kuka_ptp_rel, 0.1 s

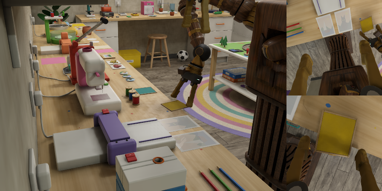R joints 123 36 15 138 26 42 -61, 368 -247 23, 41 6 -91, 14 -99 0, 96. L joints 150 -13 35 69 -8 -79 38, 457 -27 363, 0 0 -100, 0 -100 0, 100. Torso joints 341. Camera 906 747 497, -32 -87 -38, -94 34 1

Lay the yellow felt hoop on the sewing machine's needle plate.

R: PTP_REL {A1 -0.56, A2 0.11, A3 0.04, A4 -0.37, A5 -0.42, A6 -0.16, A7 0.02}
